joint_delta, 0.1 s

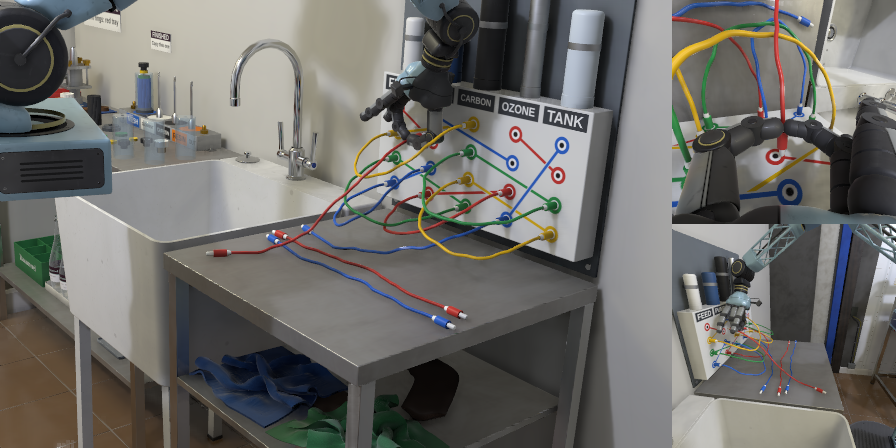R joints -3 50 9 77 20 55 -109, 835 225 1063, -7 38 -92, -27 88 38, 0, tips 0 -13 158, 30 106 172, 0 9 160, -30 95 176. Torso joints 632. Base. Camera -33 -1335 1436, 40 87 -30, 91 -40 5

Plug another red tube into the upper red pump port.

R500517501486500491501500t500520486i500502499m500468474r500500500 B500500500
